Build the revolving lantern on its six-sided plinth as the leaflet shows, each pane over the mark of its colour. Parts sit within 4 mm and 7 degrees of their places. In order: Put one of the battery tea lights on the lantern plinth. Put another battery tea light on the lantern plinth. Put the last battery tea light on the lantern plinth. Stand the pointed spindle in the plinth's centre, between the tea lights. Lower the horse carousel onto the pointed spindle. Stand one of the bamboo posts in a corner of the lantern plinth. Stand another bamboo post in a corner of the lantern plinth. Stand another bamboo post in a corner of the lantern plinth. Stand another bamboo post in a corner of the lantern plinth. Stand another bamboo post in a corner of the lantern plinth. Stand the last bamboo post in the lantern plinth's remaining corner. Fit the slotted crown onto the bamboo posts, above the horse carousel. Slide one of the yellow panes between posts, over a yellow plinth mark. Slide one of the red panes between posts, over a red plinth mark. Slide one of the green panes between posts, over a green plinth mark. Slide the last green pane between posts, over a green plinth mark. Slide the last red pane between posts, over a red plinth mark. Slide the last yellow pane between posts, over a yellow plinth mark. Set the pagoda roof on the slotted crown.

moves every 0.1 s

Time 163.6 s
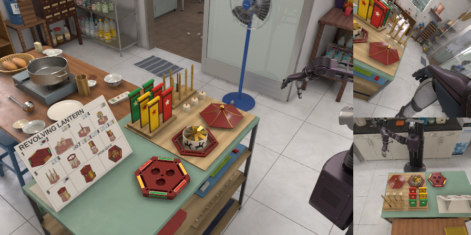C538 R636706563500600500443500582081t513490603i518589604m503590605r489590602l476588586e713676523

R499500499
R499499499
R499496499e501497500
R500491499e501492500
R500487499e501488500
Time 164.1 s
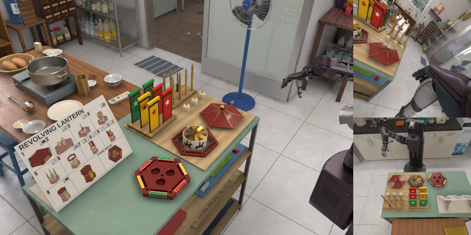C538 R636704563500600500443500582081t513490603i518589604m503590605r489590602l476588586e713675523

R500484499e501485500
R499481499e500482500
R499477499e500479500
R499473499e500477500
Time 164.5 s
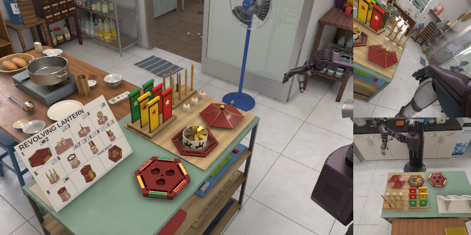C538 R636697563500600500443500582081t513490603i518589604m503590605r489590602l476588586e713668523

R500472499e500476500
R500474499e500476500
R499476499e500477500
R499477499e500478500
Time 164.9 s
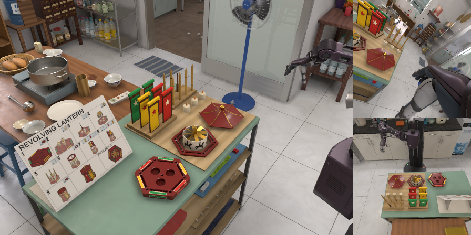C538 R636686563500600500443500582081t513490603i518589604m503590605r489590602l476588586e713658523

R499479499e501479500
R499478499e501479500
R499479499e501479500
R499478499e501479500
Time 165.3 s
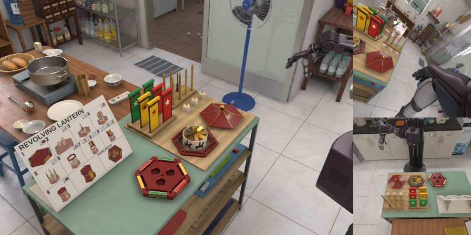C538 R636677563500600500443500582081t513490603i518589604m503590605r489590602l476588586e712649523

R500478499e501479500
R500478499e501479500
R500479499e501479500
R499479499e501479500
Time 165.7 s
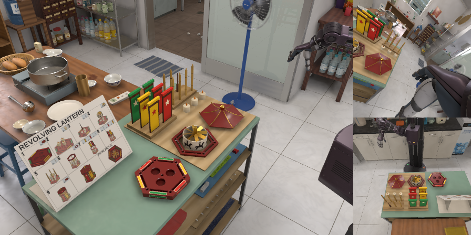C538 R636669563500600500443500582081t513490603i518589604m503590605r489590602l476588586e713640523

R499477499e500479500
R499479499e501480501
R499478498e501479501
R499477498e501478500
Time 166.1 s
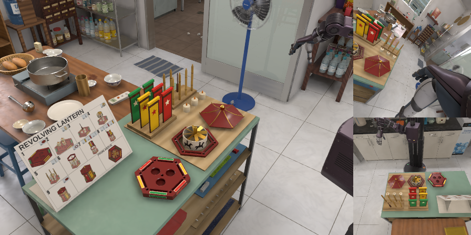C538 R636660563500600500443500582081t513490603i518589604m503590605r489590602l476588586e713632523

R499476499e500478500
R499478499e501479500
R499478499e501479500
R500478499e501478500
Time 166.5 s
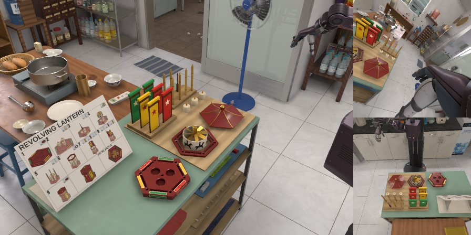C538 R636651563500600500443500582081t513490603i518589604m503590605r489590602l476588586e712623523

R500478499e501478500
R499478499e501478500
R499478499e501478500
R499477499e501478500
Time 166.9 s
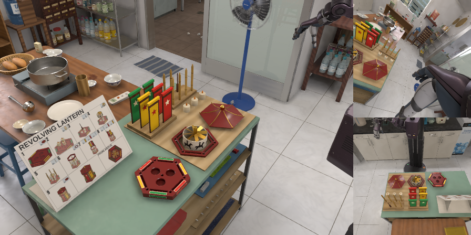C538 R636642563500600500443500582081t513490603i518589604m503590605r489590602l476588586e713614523

R499476499e501478500
R499476499e501478500
R499477498e501478500
R499478498e501478500
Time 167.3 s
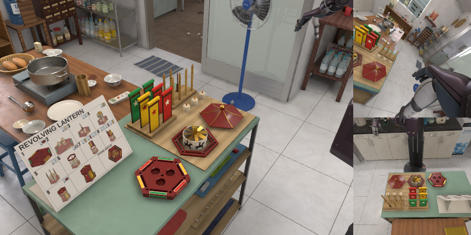C538 R636633563500600500443500582081t513490603i518589604m503590605r489590602l476588586e712604523

R500478499e501478500
R500479499e501479500
R499481499e502480501
R499485499e502482501
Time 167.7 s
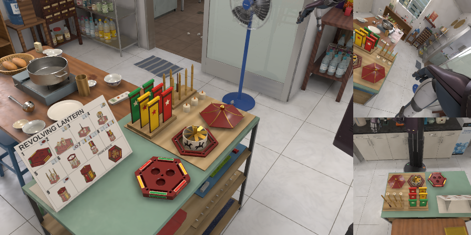C538 R636625563500600500443500582081t513490603i518589604m503590605r489590602l476588586e713596523

R499489499e502487501
R499494499
hold
hold
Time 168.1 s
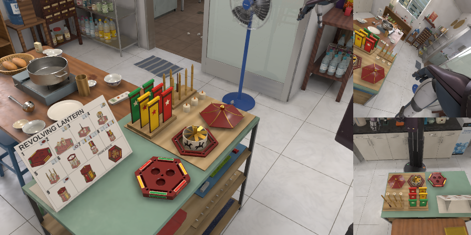C538 R636622563500600500443500582081t513490603i518589604m503590605r489590602l476588586e713592523

B500500501
B501498506
B503495513
B505492521
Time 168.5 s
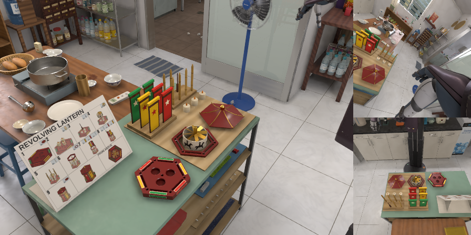C538 R634622563500600500441500581081t513490603i518589604m503590605r489590602l476588586e712592525

R500500501 B507490528
B508488536
B510486544
B511483550
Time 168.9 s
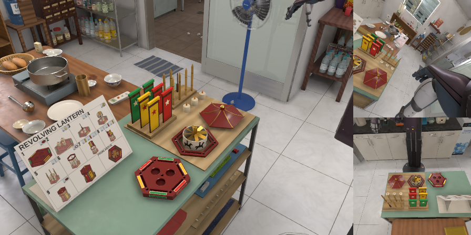C538 R623622566500600500433500575081t513490603i518589604m503590605r489590602l476588586e704592536

B513481556
B515479563
B516478567
B517476572
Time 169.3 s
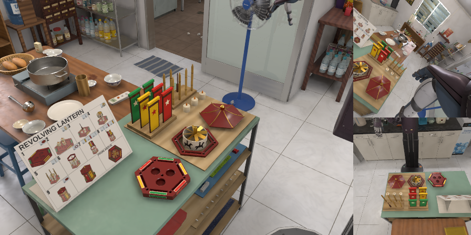C538 R603622567500600500421500561081t513490603i518589604m503590605r489590602l476588586e688592552

B518475576
B519474579
B520473582
B521472584
